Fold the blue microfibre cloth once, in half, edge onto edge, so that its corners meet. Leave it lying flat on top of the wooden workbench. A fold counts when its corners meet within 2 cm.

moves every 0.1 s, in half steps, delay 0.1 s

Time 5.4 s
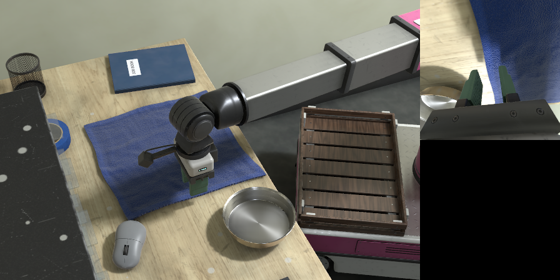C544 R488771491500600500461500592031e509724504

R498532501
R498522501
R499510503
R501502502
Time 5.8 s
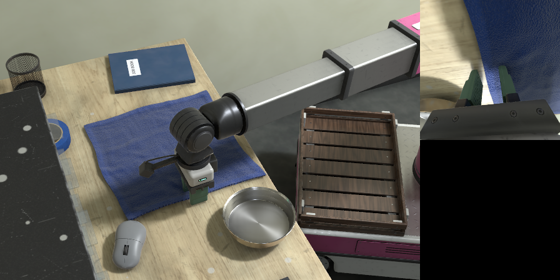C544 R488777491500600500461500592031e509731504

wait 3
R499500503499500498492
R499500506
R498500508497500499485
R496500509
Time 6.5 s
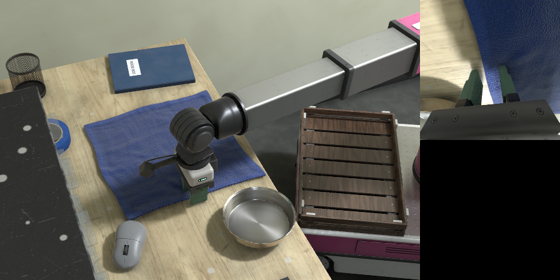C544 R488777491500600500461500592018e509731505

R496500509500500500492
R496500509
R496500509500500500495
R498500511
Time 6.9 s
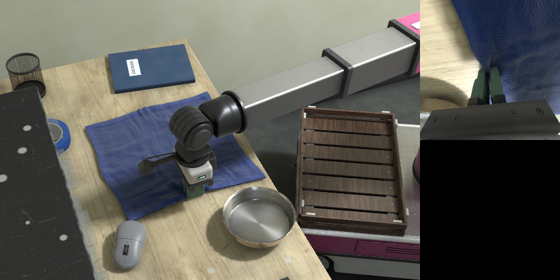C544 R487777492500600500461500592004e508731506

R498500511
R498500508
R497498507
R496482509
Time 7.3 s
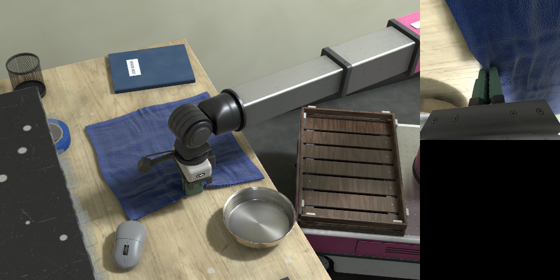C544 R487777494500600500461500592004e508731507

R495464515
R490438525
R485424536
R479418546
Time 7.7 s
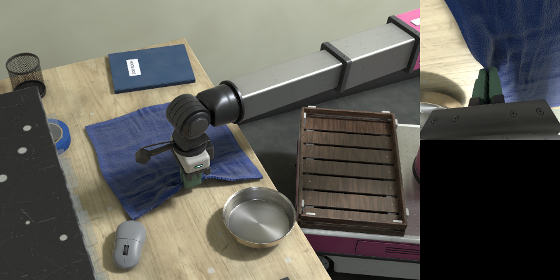C544 R485771497500600500461500592004e507725510

R478422554
R473430562
R471440563
R475456554
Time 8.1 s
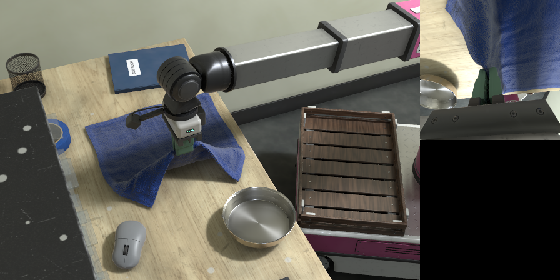C544 R481755507500600500460500592004e503711519

R484470538
R491486523
hold
hold
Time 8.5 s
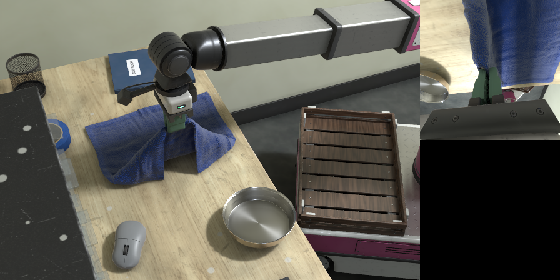C544 R477749515500600500461500592004e499706526

hold
hold
hold
R500496504
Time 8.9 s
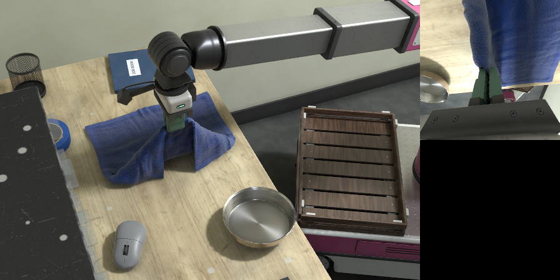C544 R477749515500600500461500592004e499706526

R493492519
R485490536
R474490559
R468494577
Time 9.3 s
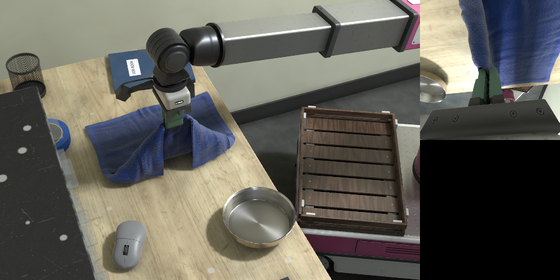C544 R476748518500600500461500592004e498705529

R464508585
R464524582
R466540578
R469550571500500500500
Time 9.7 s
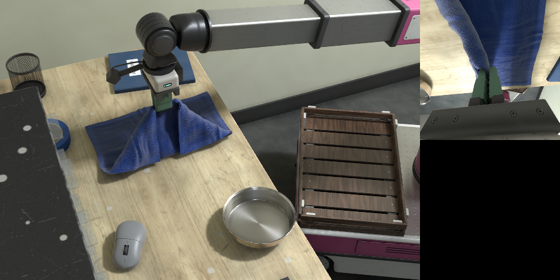C544 R468751536500600500460500592004e490709547

R473560562
R476564555
R483562544
R487554532
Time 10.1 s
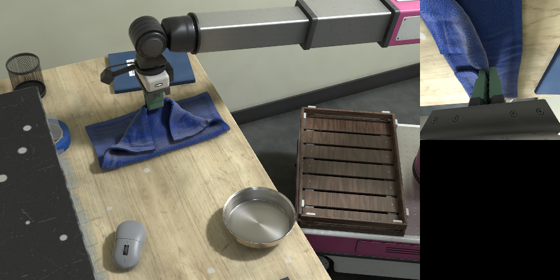C544 R463762547500600500460500592004e486718555

R491544523
R494534516500500500532
R498518508
hold
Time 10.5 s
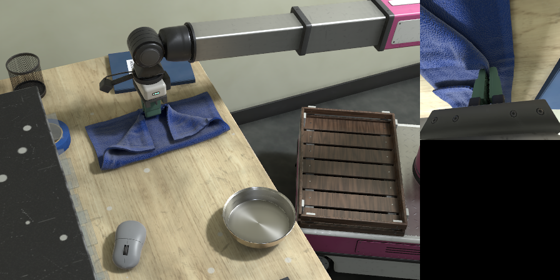C544 R461773552500600500460500592016e485727560

hold
R498494501
R498478501
R502456499
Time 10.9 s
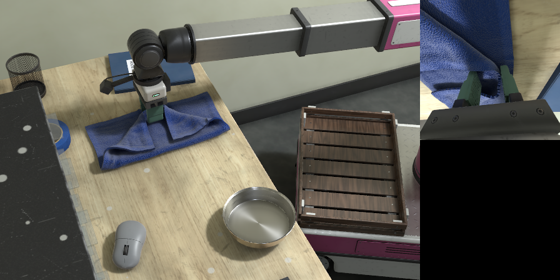C544 R461773552500600500460500592036e485727560

R508438483
R515434460500500500479
R526462432
R531492419500500500464
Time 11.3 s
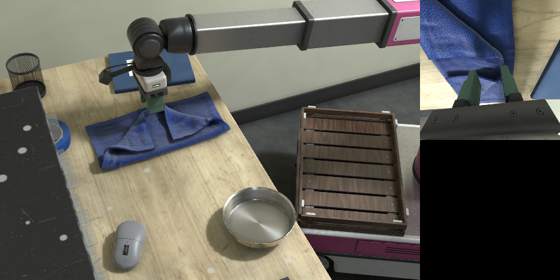C544 R462763549500600500460500592036e486718556

R528510428
R518510451
R510504475
hold
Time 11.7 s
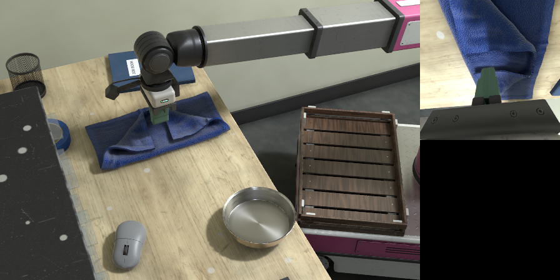C544 R467763534500600500460500592000e491718543

hold
hold
R499516503
R498534501
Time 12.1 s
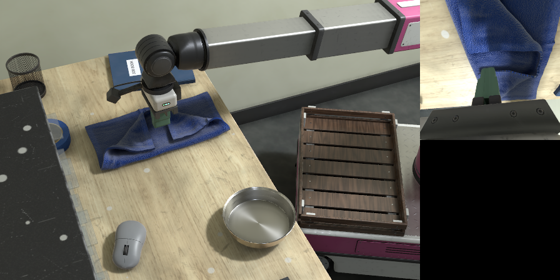C544 R468763533500600500460500592000e491718542

R497546502
R492548503
R474534507
R451514512
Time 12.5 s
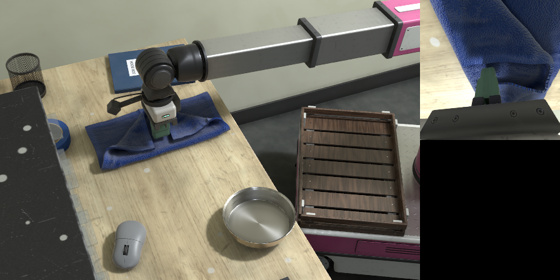C544 R467773533500600500460500592000e490726542

R437502516
R437498516
R438498518
R436496519
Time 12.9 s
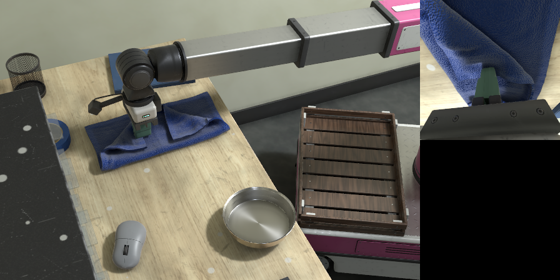C544 R453774536500600500460500592000e476728545

R434490518
R432480517
R434466518
R435450520
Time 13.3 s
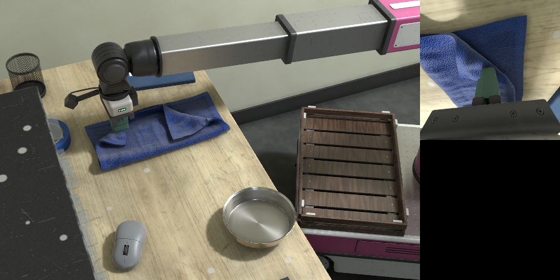C544 R441772539500600500460500592000e466726547

R444430524
R457420522
R472430520
R482452513
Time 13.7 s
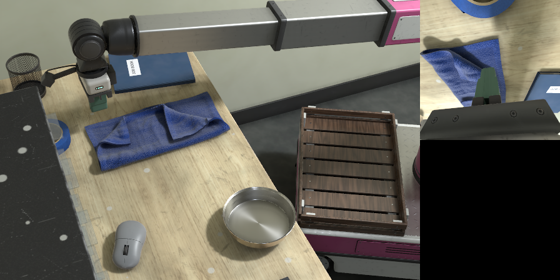C544 R430758544500600500460500592000e455715550

R491474508
hold
R499498503
hold
R503498501
R516502492
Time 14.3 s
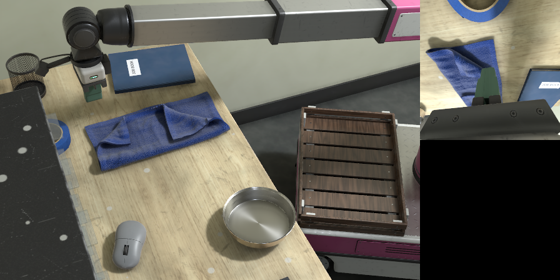C544 R429754545500600500460500592000e453709552

R536506482
R562512468
R580516459
R592518454
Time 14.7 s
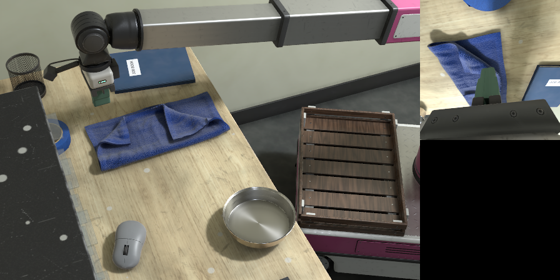C544 R435755541500600500460500592000e459711549

R588516456
R570512465
R547508477
R522504491
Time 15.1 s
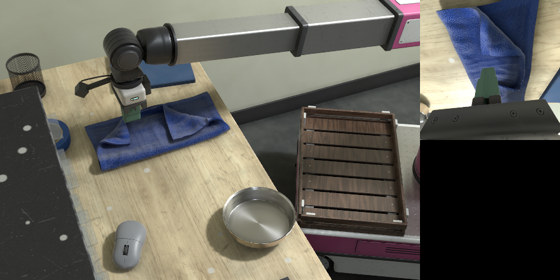C544 R454760532500600500460500592000e478715540

hold
R500496500
hold
hold
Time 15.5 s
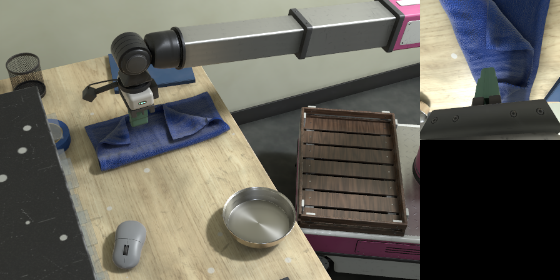C544 R456760531500600500460500592000e479715540

R499498503
R502510503
R507530503
R509548504
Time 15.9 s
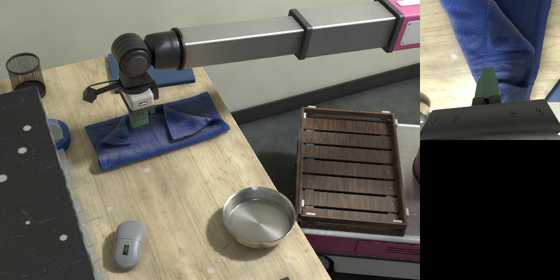C544 R456763531500600500460500592000e479718540

R508556505
R494552509
R474536514
R452518518
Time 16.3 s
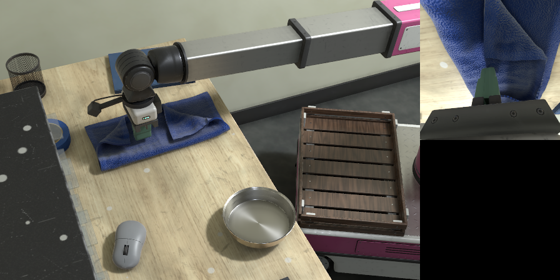C544 R456773532500600500460500592000e480726540

R438506522
R433500526
R433498528
R434496527
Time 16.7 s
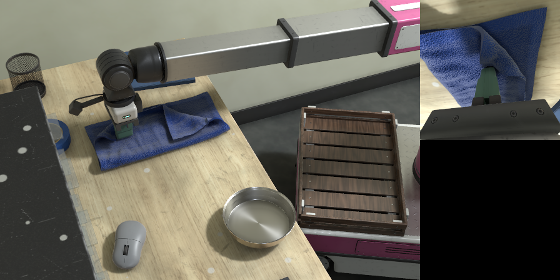C544 R444774536500600500460500592000e469728544

R433494526
R433484526
R438470525
R457446522
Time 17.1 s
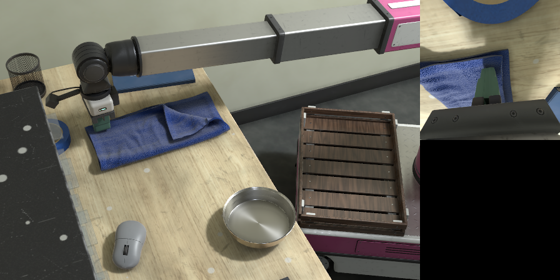C544 R430773541500600500460500592000e456727548

R486418519
R507410515
R516426511
R514456508
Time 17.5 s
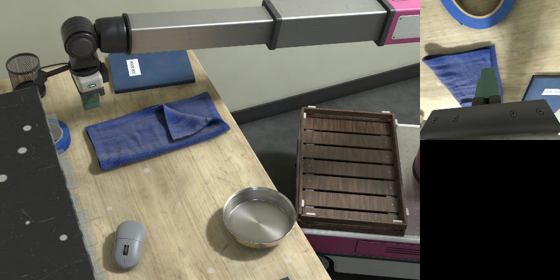C544 R428756545500600500460500592000e452712552

R508478505
hold
hold
hold
R519506493
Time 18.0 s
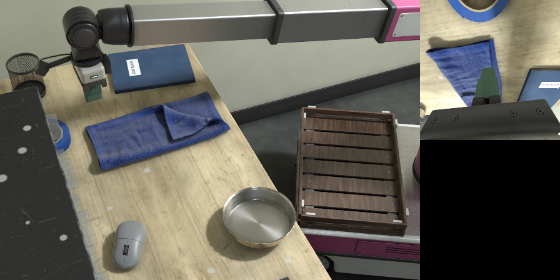C544 R429754545500600500460500592000e453709552

R543516485
R571526474
R587532466
R600536460
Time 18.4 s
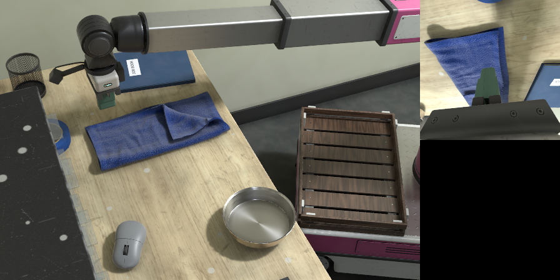C544 R439758541500600500460500592000e460712549

R600538463
R592538466
R579540471
R554544485
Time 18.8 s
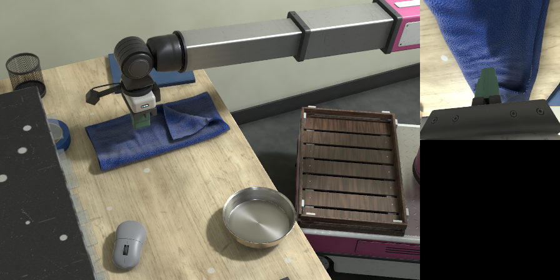C544 R460767533500600500460500592000e483722542

R533546500
R526530526
R531510549
R537500562
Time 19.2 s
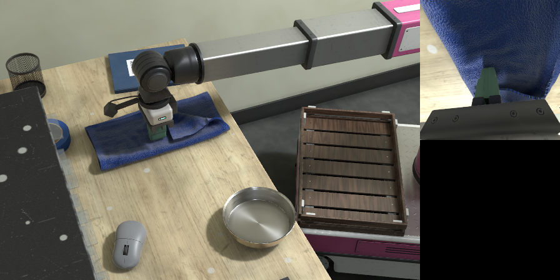C544 R466774535500600500460500592000e488728543

R538498561
R538498561
R538496561
R538498561
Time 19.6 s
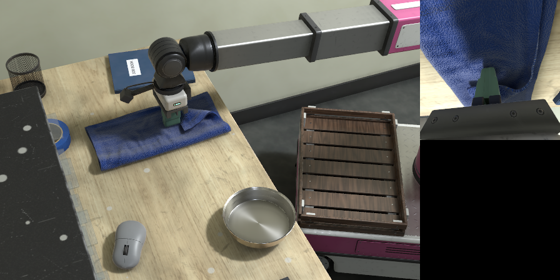C544 R474774547500600500460500592000e497728554

R538498561
R540498563
R538496561
R538494561
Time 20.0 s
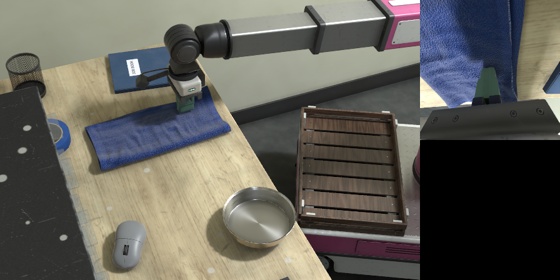C544 R482774559500600500460500592000e505728566

R537486559
R534466554
R529442543500500500539
R522416524
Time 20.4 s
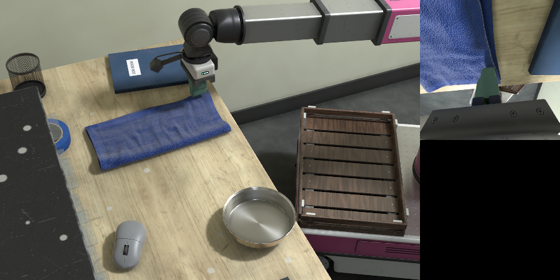C544 R489770571500600500460500592000e513726576

R518396503500500500540
R513388487500500500540
R511392484502500499540
R509414487502500499538
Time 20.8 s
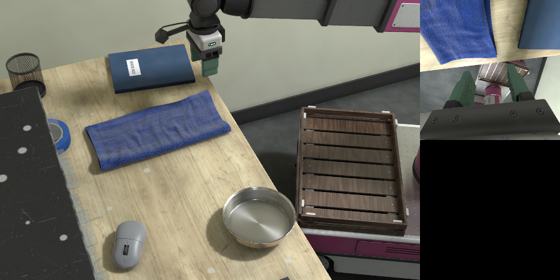C544 R493749571499600500460500592070e517709578

R506438491
R504468495
hold
hold
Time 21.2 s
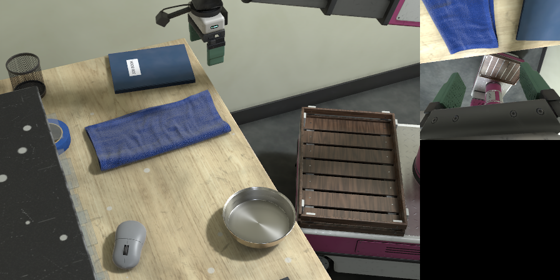C544 R494739569500600500460500592094e518697576

R498500501
hold
hold
hold
